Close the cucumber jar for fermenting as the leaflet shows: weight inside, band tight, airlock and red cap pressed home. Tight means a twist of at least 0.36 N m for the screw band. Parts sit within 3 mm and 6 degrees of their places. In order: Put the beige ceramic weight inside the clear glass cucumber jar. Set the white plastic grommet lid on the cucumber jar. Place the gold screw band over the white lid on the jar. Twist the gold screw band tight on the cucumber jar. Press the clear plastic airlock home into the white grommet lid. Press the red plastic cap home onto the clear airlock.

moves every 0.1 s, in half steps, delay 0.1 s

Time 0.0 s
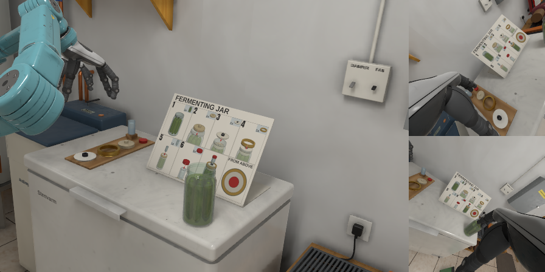C520 R435570498500600500581500558096t515488623i521606624m504606625e430551418 L396593596500600500419500442096t515512623i521394624m504394625e317573616

hold
B503497496
B509490486
B518480473
B527470461
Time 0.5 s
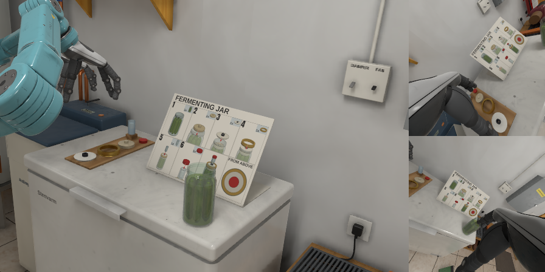C520 R438570495500600500583500556096t515488623i521606624m504606625e431551416 L401593594501600500417500444096t515512623i521394624m504394625e321573615

B533462451
B537456444
B539453441
B539453440
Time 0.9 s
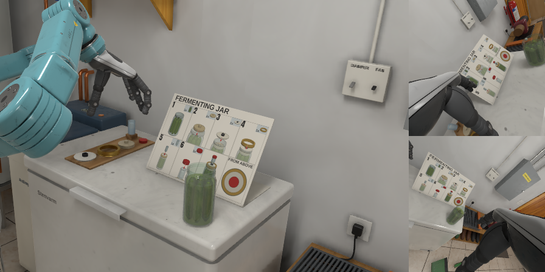C520 R460570470500600500590500543096t515488623i521606624m504606625e440551395 L440593573500600500410500457096t515512623i521394624m504394625e360573608

B537456443
B533461449
B528468458
B521477469
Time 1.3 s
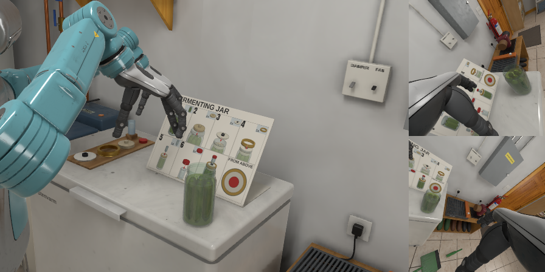C520 R481570436500600500597500526096t515488623i521606624m504606625e448551363 L479593542500600500403500474096t515512623i521394624m504394625e412573588

B512487482
hold
hold
hold
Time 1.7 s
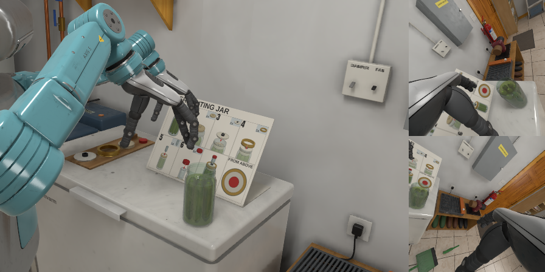C520 R483570431500600500597500523096t515488623i521606624m504606625e449551358 L485593536500600500403500477096t515512623i521394624m504394625e420573584

hold
hold
hold
hold
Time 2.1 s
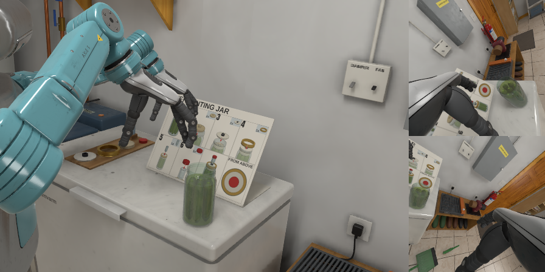C520 R483570431500600500597500523096t515488623i521606624m504606625e449551359 L485593536500600500403500477096t515512623i521394624m504394625e419573585

R504514516502500500500 L491508518t500496501i500504501m500504500
R511530531504500501500 L480518538500498500500t500490501i500510501m500510500
R516546551512502501500 L468530564500494500500t500489501i500512501m500512500
R520554563522504501500 L459536583500490500500t500487500i500512500m500512500
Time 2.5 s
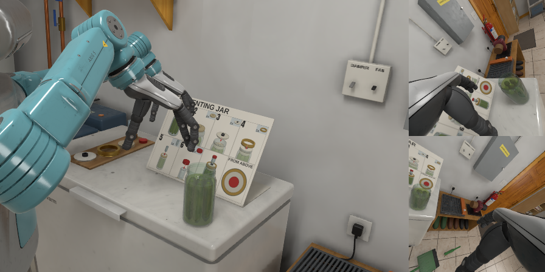C520 R485576437500600504597500522096t515488623i521606624m504606625e452553361 L481596544500600500403500475084t515503624i521405626m504403625e413576589

R520556561530506503500 L455540592500484500500t500488500i500511500m500512500
R520552554534506502500 L454542594500478500500t500488500i500511500m500512500
R519550548538506503500 L452542593500474500500t500487500i500511500m500512500
R517550547538506503500 L452542593500472502500t500489500i500511500m500512500
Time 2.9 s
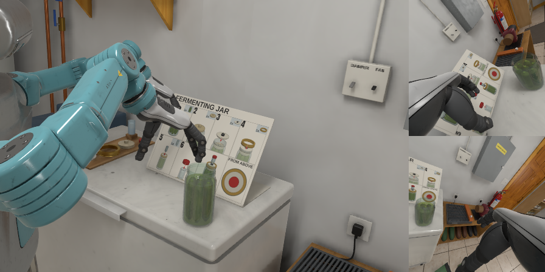C520 R489587450498596527598497518096t515488623i521606624m504606625e455560362 L471605563501600500408501462054t515488625i521419626m504418625e395580598

R515550547538506503500 L452542595500472502500t500490500i500512500m500512500
R517550547538506503500e507538496 L454544596500472500500t500491500i500507500m500511500
R517552547538506503500 L454544594500470500500t500492500i500506500m500505500
R517552547538506503500 L452544593500470500500t500497500i500504500m500503500
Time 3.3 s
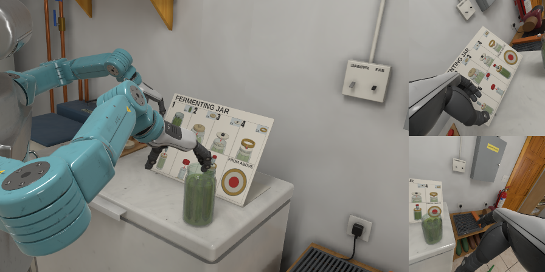C520 R493597461497585552599496513096t515488623i521606624m504606625e457568361 L461614583500600500418500443030t515476625i521430626m504431625e376582601

R517554547538506503500 L452546593502472500500t500500499i500502500
R517552549538506503500 L454546594502472500500t500495499i500505499m500503499
R517552549536506503500 L454546594500470500500t500498500i500501500m500501500
R517554549536506503500 L454546594500470500500
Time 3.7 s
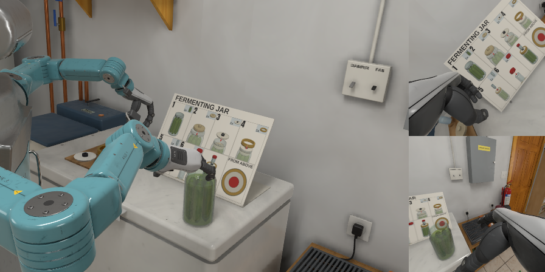C520 R496607472497568573600496507096t515488623i521606624m504606625e460580363 L451624602500600500431500427024t515473624i521435625m504434625e362580601

R517554549538506503500 L452544593500472500500i500498500
R517552549538508503500 L452544593500472500500t500501500
R517552549539508501500e502590533 L452542593500472500500
R518552554539506501500 L454542596502472500500e480500497
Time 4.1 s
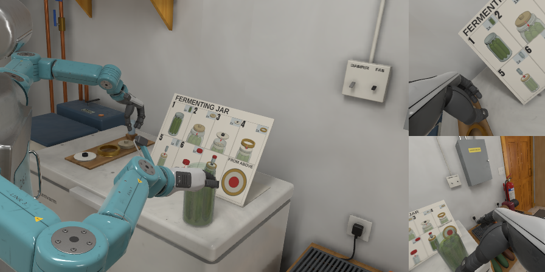C520 R500617483500546589600497502096t515488623i521606624m504606625e462598369 L441633622500600499448499415026t515474624i521433625m504433625e355578599

R519554558536506503500 L454540596502476500500e484504498
R518556560534506502500 L454538594500480500500
R518556560526506502500e469610567 L458536586500486500500
R519556556518504502500 L464534571
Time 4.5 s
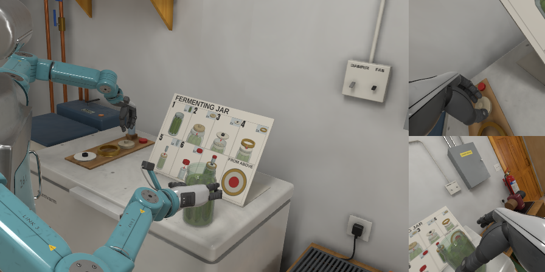C520 R503627494501526597600499499096t515488623i521606624m504606625e460614377 L433640639500600499460499408026t515474624i521433625m504433625e353578599

R515546539 L476530546502498500500
R507536520504502499500 L488526524
R502522507 L496520507
R500514502 L500514502
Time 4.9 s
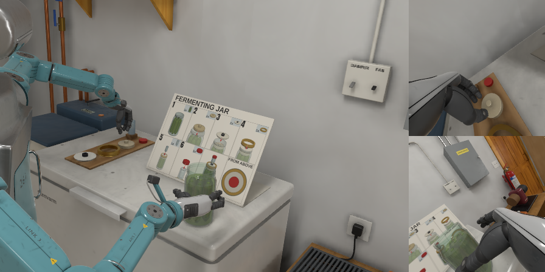C520 R505636502502520598600500498096t515488623i521606624m504606625e455627387 L428646648500600500462499408026t515474624i521433625m504433625e353578599

R500506500 L500508500
hold
hold
hold
hold
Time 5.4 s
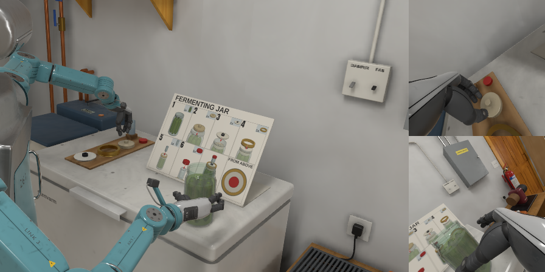C520 R505637502503520598600500497096t515488623i521606624m504606625e454629388 L428648648500600500462500408026t515474624i521433625m504433625e353579599

L507512506
L512524511
L513534514
L511536513
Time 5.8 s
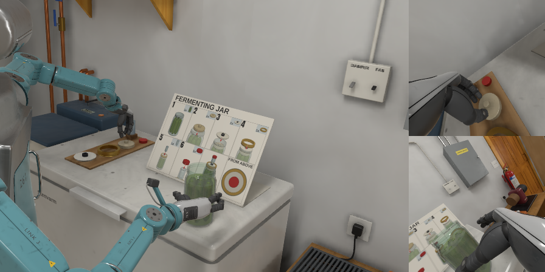C520 R505637502503520598600500497096t515488623i521606624m504606625e454629388 L430652650500600500462500408026t515474624i521433625m504433625e357580600

L506534508
L503528503t500498500i500502500m500503500
L500518502t500495500i500504500m500505500
L500508500i500504500m500505500
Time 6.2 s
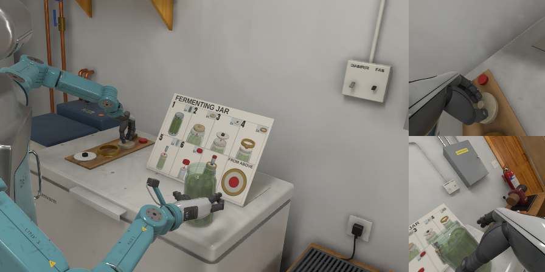C520 R505637502503520598600500497096t515488623i521606624m504606625e454629388 L431657651500600500462500408024t515473624i521434625m504435625e359582600

Lt500496500i500505500m500505500
Lt500496500i500505500m500505500
Lt500496500i500505500m500505500
Lt500496500i500505500m500500499
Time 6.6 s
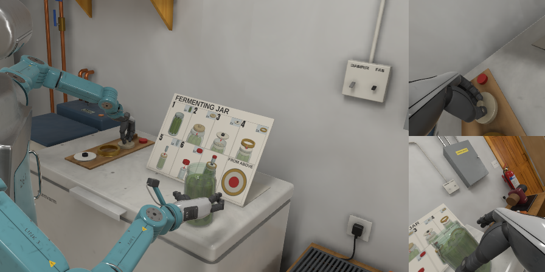C520 R505637502503520598600500497096t515488623i521606624m504606625e454629388 L431658651500600500462500408013t516468624i521439625m504440626e359582600

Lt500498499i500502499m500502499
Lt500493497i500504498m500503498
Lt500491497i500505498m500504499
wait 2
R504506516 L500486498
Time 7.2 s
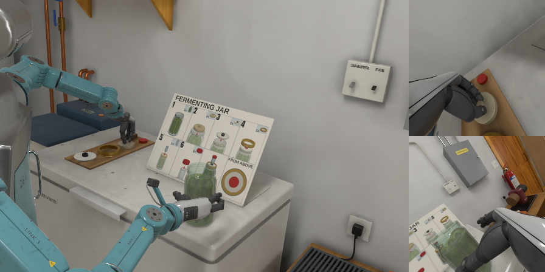C520 R505637502503520598600500497096t515488623i521606624m504606625e454629388 L431658651500600500462500408010t515466624i522441625m504441625e359582600

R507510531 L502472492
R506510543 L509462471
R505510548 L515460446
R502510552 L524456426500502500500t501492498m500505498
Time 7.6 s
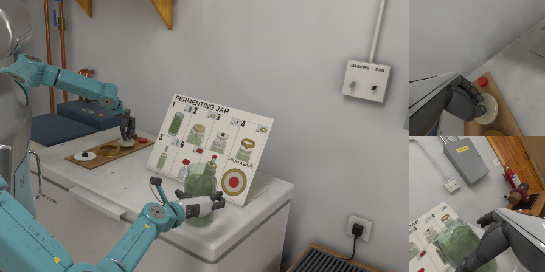C520 R506638508503520598600500497096t515488623i521606624m504606625e454631394 L432652647500600500462500408004t515462623i521444624m504443625e358581600

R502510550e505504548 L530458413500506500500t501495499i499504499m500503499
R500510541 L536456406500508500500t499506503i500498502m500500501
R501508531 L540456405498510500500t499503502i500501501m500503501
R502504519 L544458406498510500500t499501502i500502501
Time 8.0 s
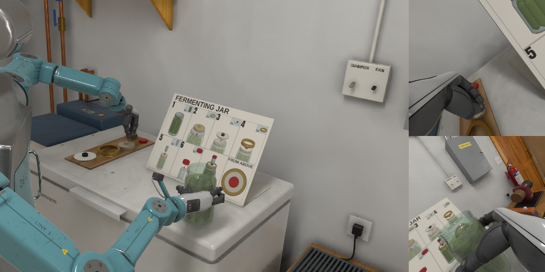C520 R507641519503520598600500497096t515488623i521606624m504606625e455632405 L440642626500600501457501410002t515462624i521445625m504446625e357579600

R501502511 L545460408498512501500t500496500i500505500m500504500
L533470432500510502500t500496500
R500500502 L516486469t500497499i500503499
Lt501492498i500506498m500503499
